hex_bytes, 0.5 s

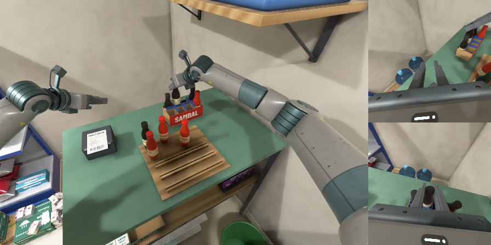R -51 428 740, -45 64 62, 82 0 58, 25. L -340 395 573, 22 57 79, 96 -1 -27, 27. Base. Head -5 42. Camera 1461, 0 67 74, 100 0 0

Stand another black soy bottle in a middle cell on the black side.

6B0802916800800800FFF800800800800800800CA3800800800800800
